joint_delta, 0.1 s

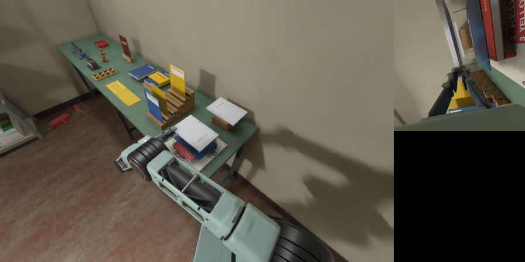R joints -68 87 6 56 93 -100 55, 468 425 131, 86 -51 1, 1 1 -100, 12. Torso joints 426. Base. Head 16 50. Camera -6 157 758, 62 18 -77, 28 -96 0

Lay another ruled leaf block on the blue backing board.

R500514499481500495484488 B500500500 E500500
